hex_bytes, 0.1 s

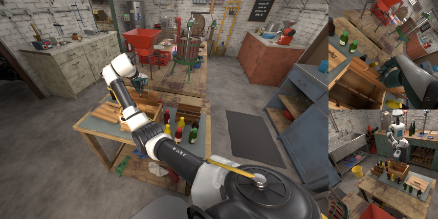R -135 391 592, 7 100 1, 25 -2 97, 0, tips 15 39 124, 24 55 125, 7 54 125, -10 43 56, -22 41 51. Base. Head -35 40. Camera 664, 1 67 74, 100 -2 0

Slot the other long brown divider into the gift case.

8018068217DE7EC7E5FF4800800800800800800800800800800800800800800800800800800800800
